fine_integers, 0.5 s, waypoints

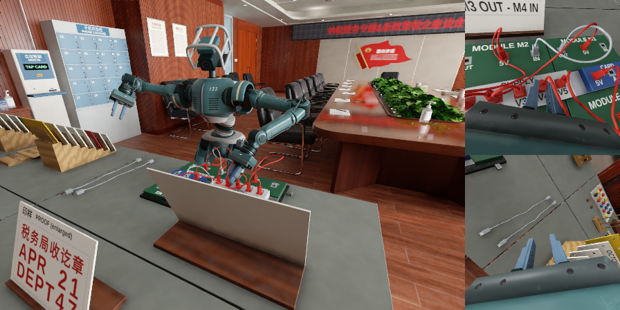R 469 -309 267, 62 11 -77, 74 -40 54, 30. L 502 360 77, 66 -28 -70, -40 -91 -1, 15. Base. Camera 1198 735 512, -82 -43 -38, -46 89 -1
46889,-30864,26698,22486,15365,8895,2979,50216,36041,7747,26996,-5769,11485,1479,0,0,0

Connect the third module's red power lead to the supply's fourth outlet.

46904,-30844,26686,22484,15366,8887,2979,50071,36092,6672,27189,-5788,11044,0,-19,5,5
